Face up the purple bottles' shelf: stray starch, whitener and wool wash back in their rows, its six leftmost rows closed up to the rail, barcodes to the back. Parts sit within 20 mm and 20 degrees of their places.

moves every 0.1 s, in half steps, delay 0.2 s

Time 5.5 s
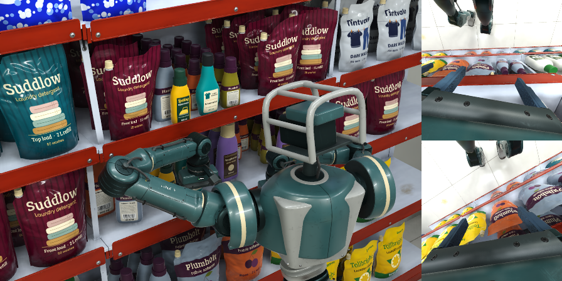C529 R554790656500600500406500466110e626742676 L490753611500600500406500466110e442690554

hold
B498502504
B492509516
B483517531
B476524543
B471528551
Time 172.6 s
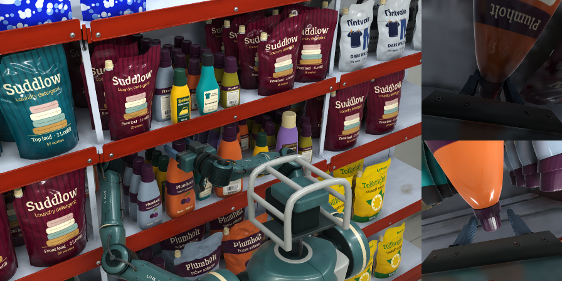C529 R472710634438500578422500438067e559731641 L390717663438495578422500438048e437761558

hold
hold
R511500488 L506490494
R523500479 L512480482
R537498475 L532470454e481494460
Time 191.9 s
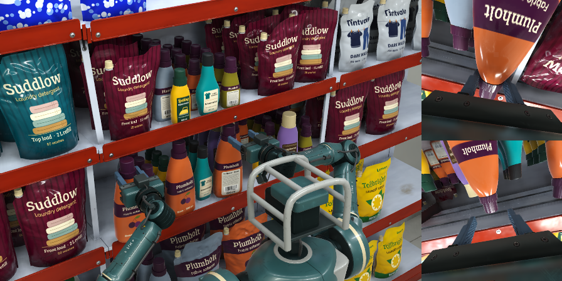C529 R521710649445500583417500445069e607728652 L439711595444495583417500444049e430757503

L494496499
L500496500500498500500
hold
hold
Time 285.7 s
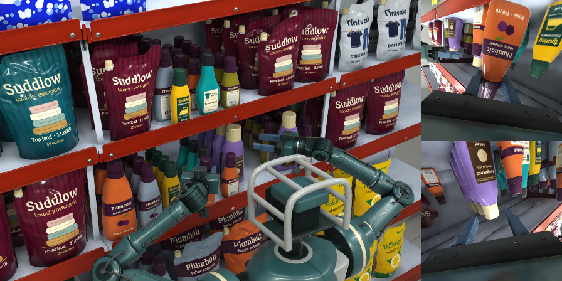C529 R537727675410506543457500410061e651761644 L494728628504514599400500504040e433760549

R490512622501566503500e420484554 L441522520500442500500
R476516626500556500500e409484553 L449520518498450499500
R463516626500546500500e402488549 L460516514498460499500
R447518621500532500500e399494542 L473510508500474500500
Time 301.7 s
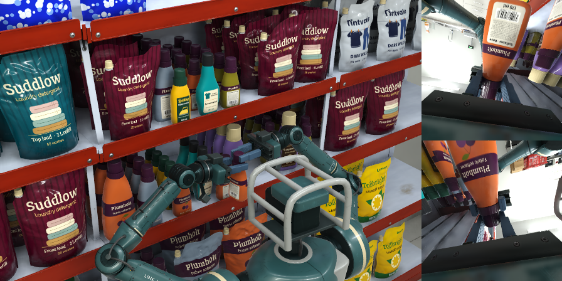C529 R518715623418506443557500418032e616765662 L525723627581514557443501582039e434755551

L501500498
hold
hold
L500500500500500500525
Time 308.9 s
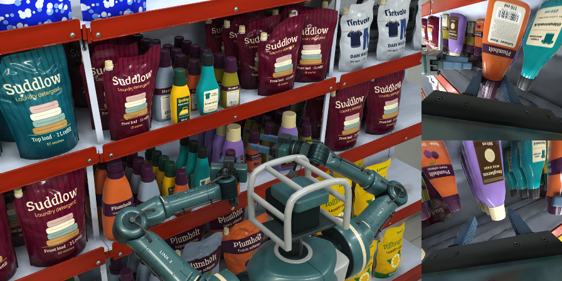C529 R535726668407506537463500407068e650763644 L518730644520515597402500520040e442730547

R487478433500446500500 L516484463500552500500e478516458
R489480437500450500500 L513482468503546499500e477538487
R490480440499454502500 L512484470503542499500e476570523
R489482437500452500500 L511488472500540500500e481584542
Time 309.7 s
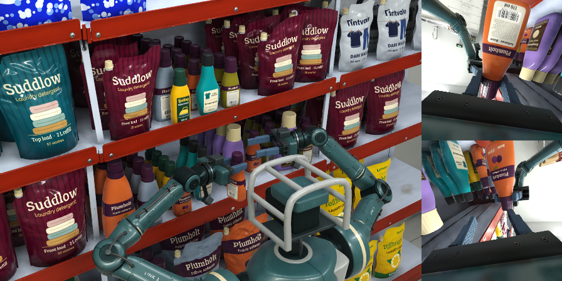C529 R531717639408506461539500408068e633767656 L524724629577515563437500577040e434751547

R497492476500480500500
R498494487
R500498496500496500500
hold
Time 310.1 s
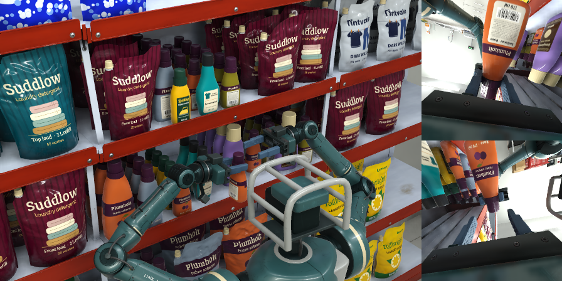C529 R530714632417505444556500417068e626767659 L525723627581514556443500582040e434753549

hold
R497502501
R488502493
R477504487
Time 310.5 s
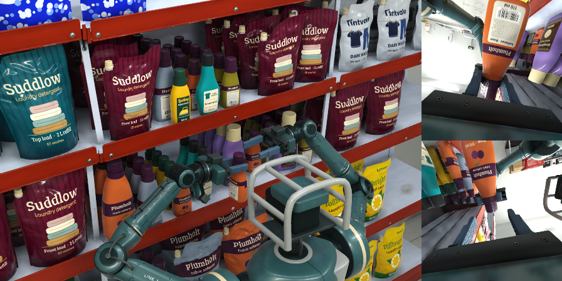C529 R530714632418505443557500418068e625767659 L525723627581514557443500582040e434753549

R464504478
R456504471
R458502472e476488507
R467502477
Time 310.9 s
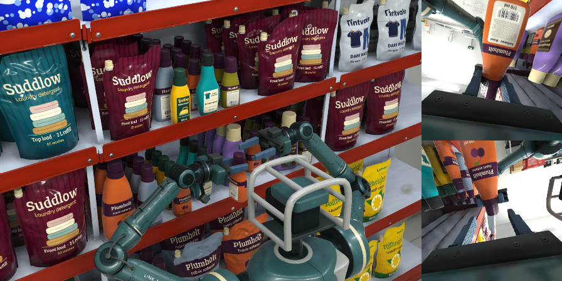C529 R524715628418506443557500418068e620766661 L525723627581514557443500582040e434753549

R479500484
R487500491
hold
R498500499
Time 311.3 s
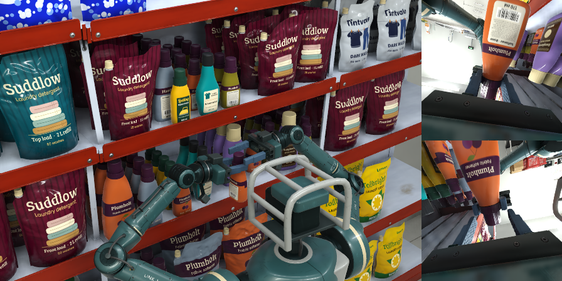C529 R518715624418506443557500418068e617765661 L525723627581514557443500582040e434753549

R500500500499500502460
R500500500499500502460
R500500500500500500460
R501500498500500500460
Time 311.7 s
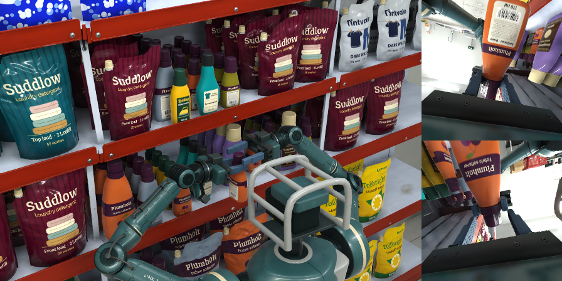C529 R518715624418505443557500418060e617765661 L525723627581514557443500582040e434753549

R501500498500500500460
R500500500500500500463
hold
hold
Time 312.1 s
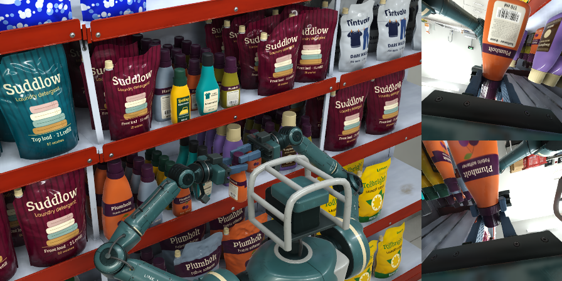C529 R518715623418505443557500418032e617765661 L525723627581514557443500582040e434753549

hold
hold
Le501510507
Le504532523
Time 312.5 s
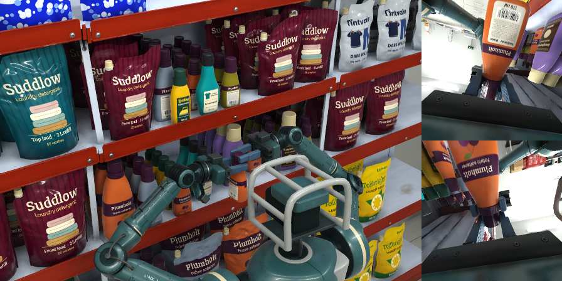C529 R518715623418505443557500418032e617765661 L525723627581514557443501582040e434753549

L503502499502502501500e510552540
L503502499e517558548
Le522562551
Re497500501 L504502497e529562555
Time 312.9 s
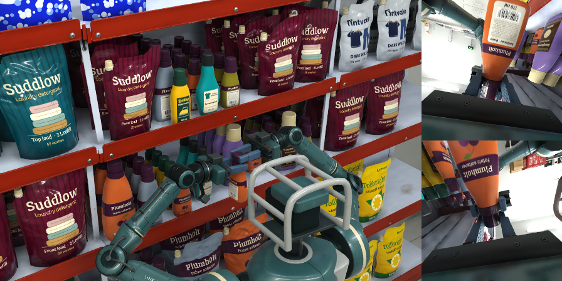C529 R518715623418505443557500418032e617765661 L524723627581514557443500582040e436762556

Le539562558
Le547562560
L505502498e552556559
Le552548551
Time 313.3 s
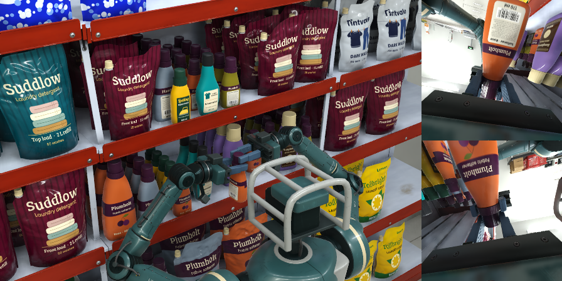C529 R518715623418506443557500418032e617764661 L524723627581514557442500582040e443774567

hold
L504502497
hold
hold
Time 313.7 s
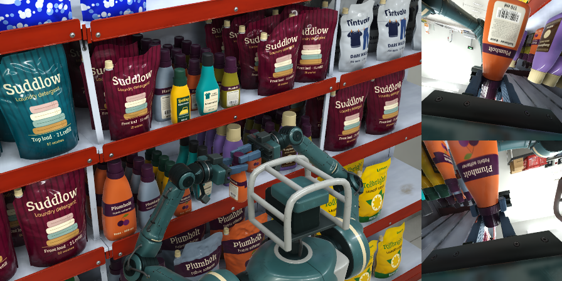C529 R518716623418506443557500418032e617765661 L524723628581514557442500581040e449780573

hold
L504502497499502502524
hold
L504502497502502501500
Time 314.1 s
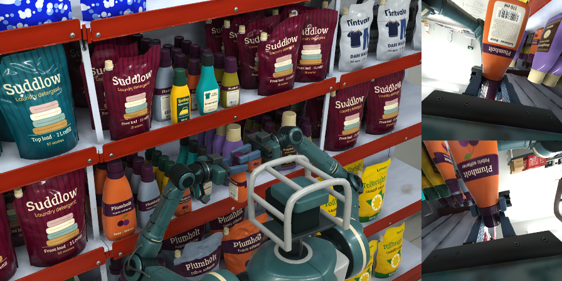C529 R518716623418506443557500418032e617765661 L524723627581514557442500581040e449780573

hold
L500500500
hold
hold
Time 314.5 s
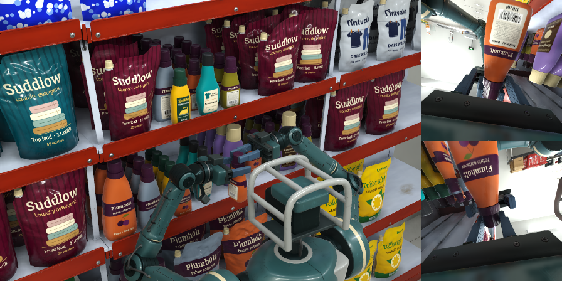C529 R518715623418505443557500418032e617765661 L525723627581514557443500582064e449780574

hold
R514498508 L489500491
R528498520500502500500 L476498482499500502500
R544498540500510500500 L461488472500496500500
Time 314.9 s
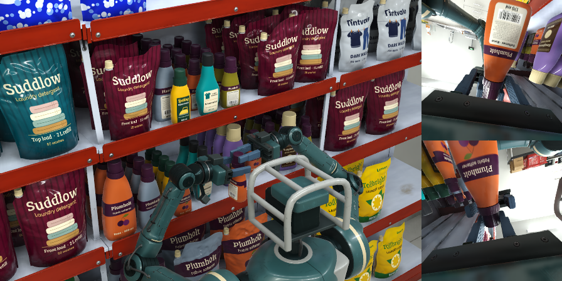C529 R518715623418505443557500418032e618765661 L524723627581514557443500582064e449780573

R556502561500518500500e570506477 L449476467501488498494
R558506578500534500500 L452458476504478497500
R549510589500548500500 L463440489505468496500
R536512593500558500500 L477418505506456494500e488422493
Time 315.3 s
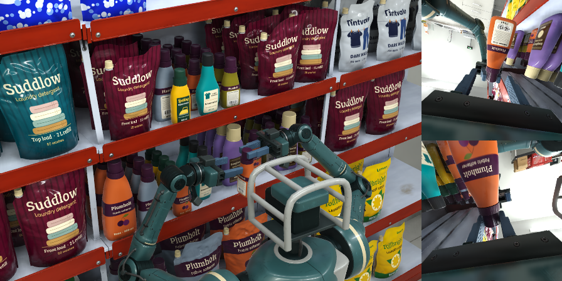C529 R528716634413505452548500413032e631767656 L515720621578513562438500578058e444778567

R522516592500564500500 L486400517508444493500e500392500
R516518591500566500500 L492388523510438494500e512374502
R515518588500566500500 L492384523512436495500e529364502
R513516587500566500500 L492382523514434496500
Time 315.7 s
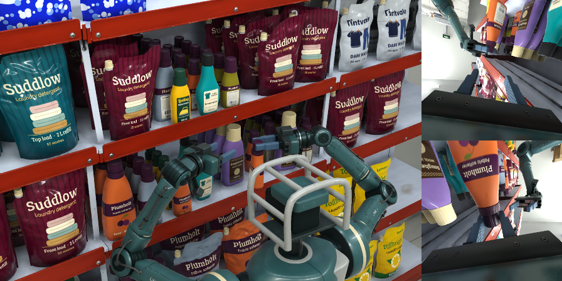C529 R534719654400505493507500400032e647765647 L511701623552507585415499552058e443757566

R514516586500568500500 L492382523514434496500
R514516586500568500500 L490382522513434498500
R514516586499566502500 L491386520512434500500
R515514581499562502500 L493396517513440501500
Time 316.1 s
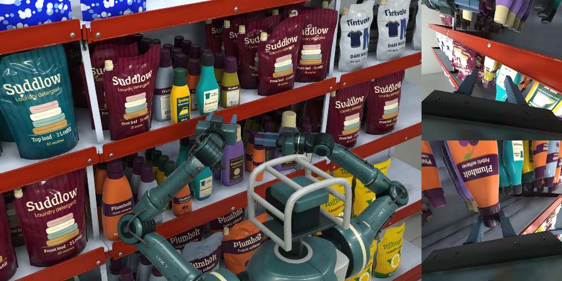C529 R537723672409506541459501409032e649763646 L509676628507498600400499507058e455728566

R514514574499558502500 L494408515511448501500
R512510561499550502500 L492426514508458502500
R509508546500538500500 L494444510505468503500
R506504531500526500500 L496464507503478504500
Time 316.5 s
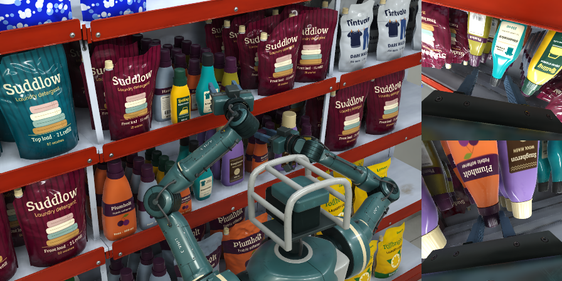C529 R540726689435505575424500434032e640762652 L508655632467490594406500467058e475710564

R502504517500516500500 L498478503503486504500
R501502507500508500500 L500490500502492501500
hold
R500498500
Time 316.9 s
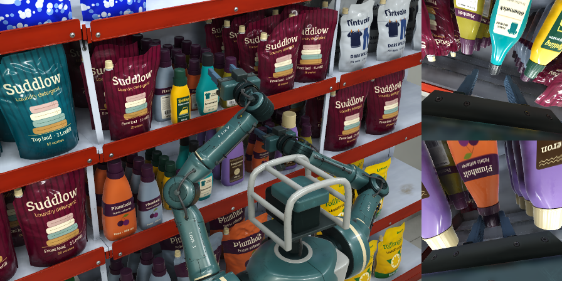C529 R542727695448505586414500448032e635762654 L507648633454487588412499453058e482706563

hold
hold
hold
R500506500 L491498513
